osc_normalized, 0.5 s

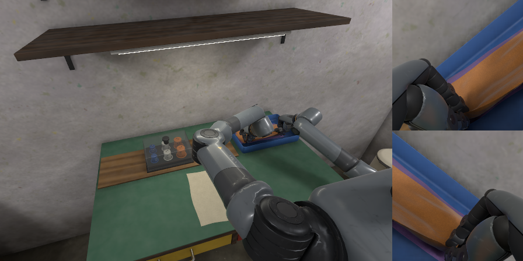R 684 -238 33, 18 1 -98, 98 0 18, 0, tips 17 32 123, 23 45 123, 6 43 122, -14 43 57. L 676 -46 33, 18 0 -98, -98 0 -18, 0, tips 16 -36 124, 24 -49 125, 6 -47 125, -14 -42 56. Base. Camera -55 386 715, 78 -18 -61, -25 -97 -4

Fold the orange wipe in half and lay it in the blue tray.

[-0.034, 0.000, 0.037, 0.002, 0.052, 0.001, 1.00, 0.000, 0.000, 0.000, 0.000, 0.000, 0.000, 0.000, 0.000, 0.000, 0.000, 0.000, 0.000, -0.050, 0.004, 0.053, -0.003, 0.047, 0.002, 1.00, 0.000, 0.000, 0.000, 0.000, 0.000, 0.000, 0.000, 0.000, 0.000, 0.000, 0.000, 0.000, 0.000, 0.000, 0.000]
